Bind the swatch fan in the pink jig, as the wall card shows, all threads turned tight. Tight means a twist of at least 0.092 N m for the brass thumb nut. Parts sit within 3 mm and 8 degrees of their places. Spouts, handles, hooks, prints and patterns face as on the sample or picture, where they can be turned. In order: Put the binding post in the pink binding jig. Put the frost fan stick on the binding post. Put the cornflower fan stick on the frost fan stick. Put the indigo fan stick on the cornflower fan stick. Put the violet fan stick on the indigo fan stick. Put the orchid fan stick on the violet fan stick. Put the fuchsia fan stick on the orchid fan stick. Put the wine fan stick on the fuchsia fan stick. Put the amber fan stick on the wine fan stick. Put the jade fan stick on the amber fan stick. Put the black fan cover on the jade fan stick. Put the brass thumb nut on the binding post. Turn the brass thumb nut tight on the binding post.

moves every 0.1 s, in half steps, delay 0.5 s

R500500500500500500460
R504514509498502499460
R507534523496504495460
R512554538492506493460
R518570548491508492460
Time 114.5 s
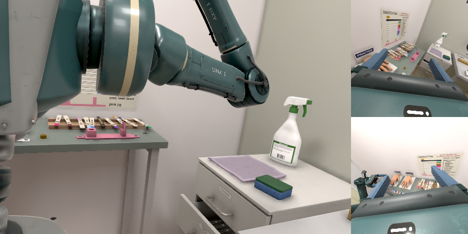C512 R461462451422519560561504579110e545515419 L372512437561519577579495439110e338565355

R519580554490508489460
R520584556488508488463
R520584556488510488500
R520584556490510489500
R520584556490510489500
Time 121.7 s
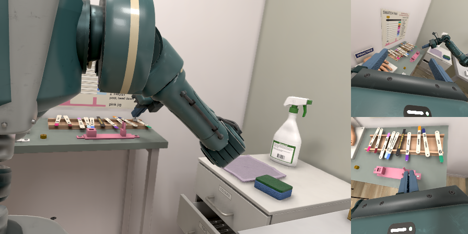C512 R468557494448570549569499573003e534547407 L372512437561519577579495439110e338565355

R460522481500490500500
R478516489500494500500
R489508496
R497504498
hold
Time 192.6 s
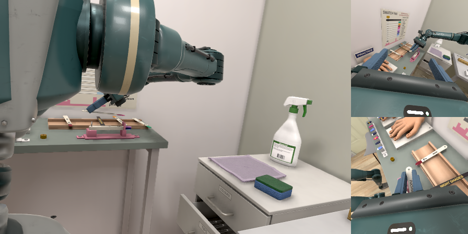C512 R433559491425565487483500599015e522507442 L372512437561519577579495439110e338565355

hold
hold
hold
hold
hold
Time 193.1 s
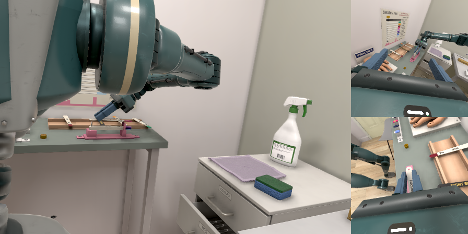C512 R441563485431565467457500590015e520510443 L372512437561519577579495439110e338565355

hold
R498502499501500498500
R498504499502500497500
R498506499
R498508499501500498500
R500512500
R500512500
R500510500
R500508500
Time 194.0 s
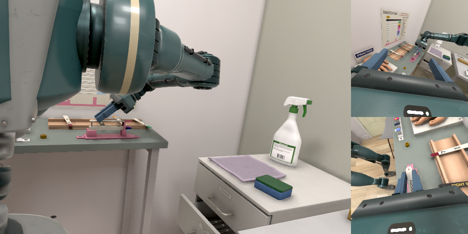C512 R441564485432566467457500590015e520510443 L372512437561519577579495439110e338565355

R500506500
R500508500
R500506500
hold
hold
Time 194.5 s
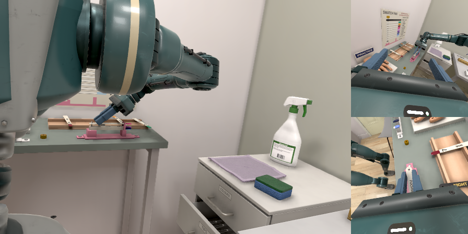C512 R441567484433567468457500590015e520511443 L372512437561519577579495439110e338565355

R500500500500500500510
R500500500500500500507
hold
hold
R499496502
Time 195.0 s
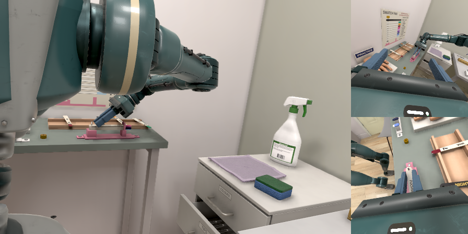C512 R441568484433567468457500590015e520512443 L372512437561519577579495439110e338565355

R494470506500508500500e507480500
R488444509500518500500
R482442515500528500500
R476456521500534500500
R471470525500538500500
R469480524500538500500
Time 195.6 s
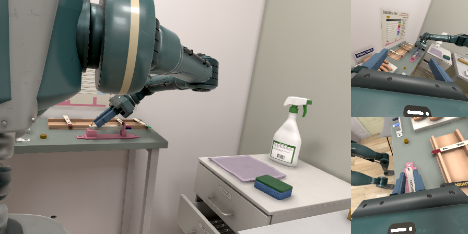C512 R441568485433567468457500590022e519512443 L372512437561519577579495439110e338565355

R469488524500538500500
R471494525500538500500
R471498525499538502500
R471502525499540502500
R470504526500540500500e486468512
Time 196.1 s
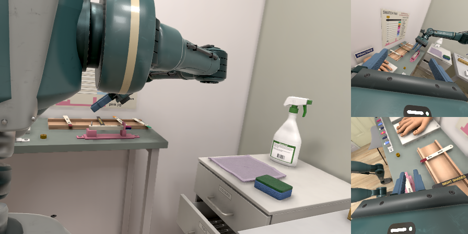C512 R435556489427567486481500598022e524505441 L372512437561519577579495439110e339565354

R468506525499538497500e476462516
R471508525499538497500e468456518
R472508523500538500500e459456522
R475508522500536500500e461466519
R476510521499534502500e467490515
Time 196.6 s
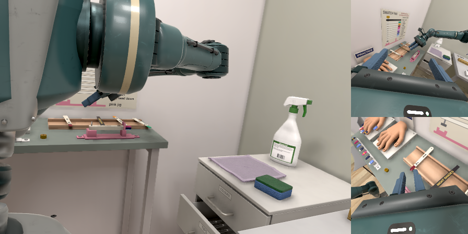C512 R427554495426566513517500599022e524502441 L372512437561519577579495439110e339565354

R477514523500534500500e473520514
R475516527500538500500e466536517
R474518528502540501500
R473522526502540501500
R474530524500540500500
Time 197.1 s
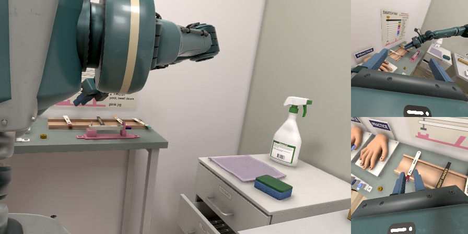C512 R419556501435567537549499587022e515491446 L372512437561519577579495439110e339565355

R475536522500538500500
R481534516500528500500
R489524510502518501500
R495514504
R497506501500502500500
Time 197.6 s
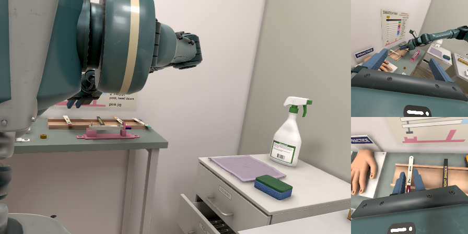C512 R412561508451566556575500567022e505500450 L372512437561519577579495439110e339565354

hold
hold
hold
hold
hold
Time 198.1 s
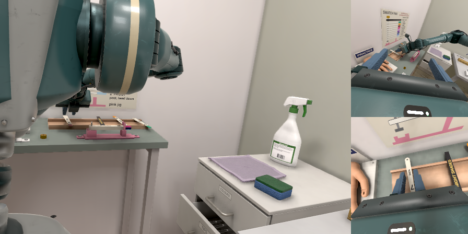C512 R408568511464566566588500548022e495508452 L372512437561519577579495439110e339565354

hold
R490502517
R478508536
R472518544499498502500e455504505
R474524543
R481522531
R492520514
R498512503
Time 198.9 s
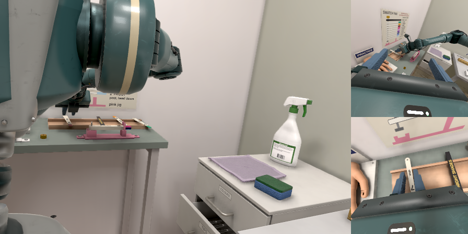C512 R407568513464566566588499548022e493508452 L372512437561519577579495439110e339565354

hold
hold
R500500500500500500488
hold
hold
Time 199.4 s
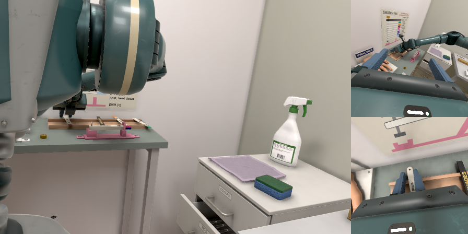C512 R401573522463566565587500549022e483511453 L372512437561519577579495439110e338565355

hold
hold
R500500500500500500494
hold
hold
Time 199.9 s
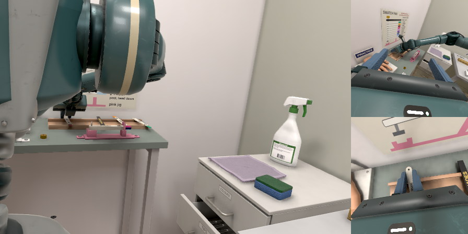C512 R401574522463566565587500549015e483511453 L372512437561519577579495439110e338565355

R505474496500490500500
R508448491500480500500
R516438484500470500500
R523448477500464500500e558450497
R528458473500462500500e558448493
R530470469500462500500
R531478467500462500500
R534486467498462499500
R534488467500462500500
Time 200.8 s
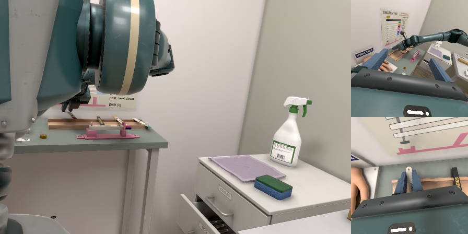C512 R403566520455566560580500560015e490505453 L372512437561519577579495439110e338565355

R535492465500462500500
R536496463500460500500
R536498463499460502500
R536500463499462502500
R535502465502462501500
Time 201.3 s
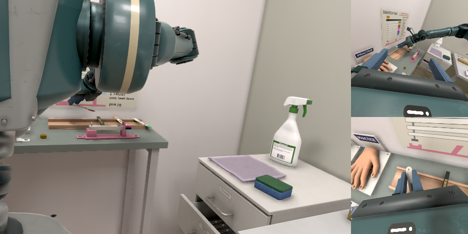C512 R412558512438566541555500583015e505496450 L372512437561519577579495439110e339565354

R537502466502462501500
R538504464500462500500
R538506464500462500500
R535510465502462501500
R537512466502462501500
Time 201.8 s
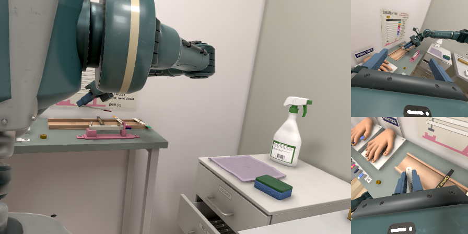C512 R422557503427566517523501597015e517504445 L372512437561519577579495439110e339565354

R537514466500462500500
R536520468500464500500
R532522470500466500500
R523518477500476500500
R513514487500486500500
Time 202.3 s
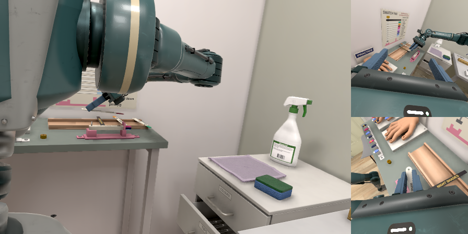C512 R432558493425566491489500599015e521509442 L372512437561519577579495439110e339565354

hold
R501502498500498500500
hold
R500500500
hold
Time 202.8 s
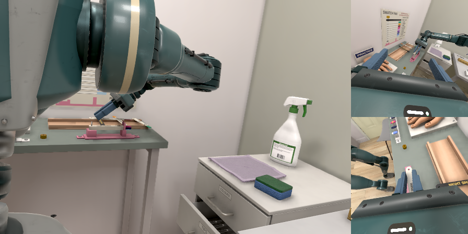C512 R441563485431566469459500591015e521512442 L372512437561519577579495439110e339565354

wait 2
R500500500501500498500
R498504499500500496500
R498506499500502496500
R498508499
R500510500
R500512500
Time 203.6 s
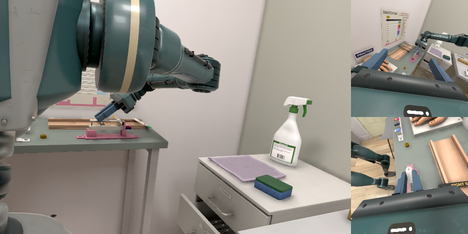C512 R441564485432566467457500590015e520512442 L372512437561519577579495439110e339565354

R500510500
R500508500
R500506500e498494503
R500506500
hold
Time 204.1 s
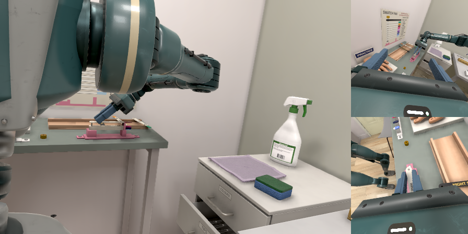C512 R441565485433567468457500590015e520512442 L372512437561519577579495439110e339565354

hold
hold
R500500500500500500510
R500500500500500500507
hold
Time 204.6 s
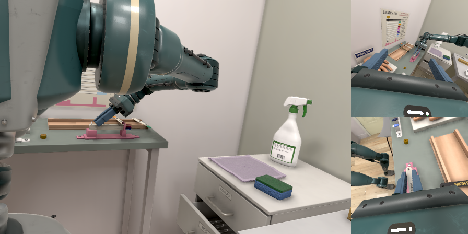C512 R441567485433567468457500590015e520512442 L372512437561519577579495439110e339565354

hold
R502484504500504500500
R503458511500512500500
R507444520500522500500
R511450528500530500500
R513464533500536500500
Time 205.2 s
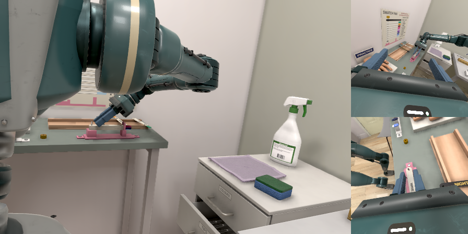C512 R441568485433567468457500590022e520512442 L372512437561519577579495439110e339565354

R512474538500538500500
R513486536500536500500
R515492537500536500500
R514496539500538500500
R514500539500538500500
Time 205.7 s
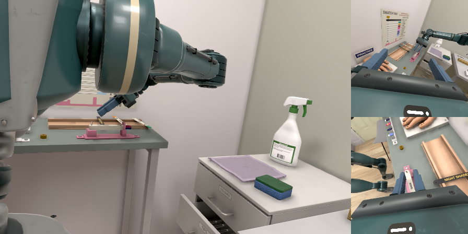C512 R442558489429567479471500596022e525508440 L372512437561519577579495439110e339565354

R513502536500536500500
R515504537500536500500
R515508537500536500500
R514510539500538500500
R515510537501538498500
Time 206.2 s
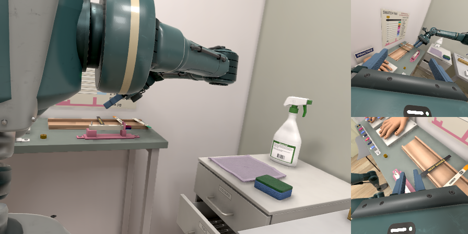C512 R446554499426567504506500600022e530505436 L372512437561519577579495439110e339565354

R515510537499538497500e498480503
R517514538498538499500e493480508
R515518537500536500500
R515522537500536500500
R515524537500538500500
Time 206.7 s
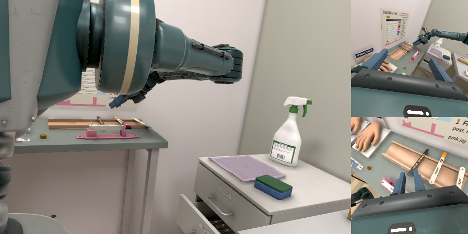C512 R450555509432567529539500592022e532504435 L372512437561519577579495439110e339565354

R516530535500538500500
R514536534500536500500
R514536527500528500500
R509524517500516500500
R505512508500508500500
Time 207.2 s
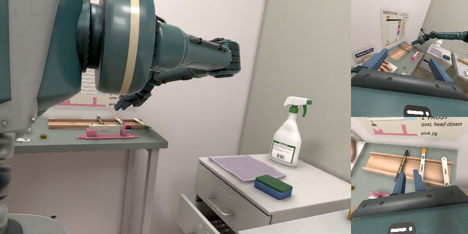C512 R454559519446567550568500574022e530500437 L372512437561519577579495439110e338565355

hold
R500502500
hold
hold
hold
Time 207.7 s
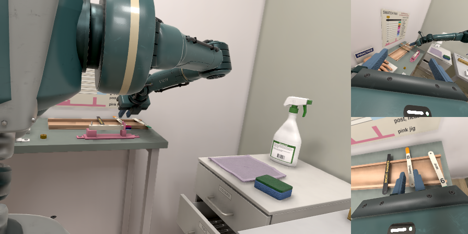C512 R457568526460567562584500554022e525502441 L372512437561519577579495439110e338565355

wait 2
R497514501
R493530503
R496532502
R499522502
R500510500
hold
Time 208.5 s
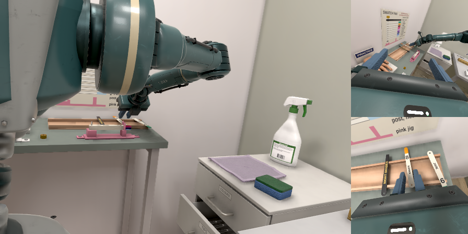C512 R457568527461567563585500552022e525503441 L372512437561519577579495439110e338565355

hold
R500498500500502500488
hold
hold
hold
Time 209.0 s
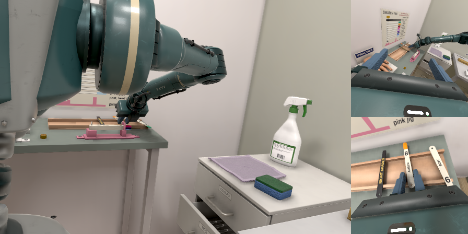C512 R456574527461567563585500553022e523506442 L372512437561519577579495439110e338565355

hold
R500500500500500500494
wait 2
R500476496500510500500
R498450492500520500500
R496442484500528500500e510484495
R493450477500534500500
R492462474500538500500
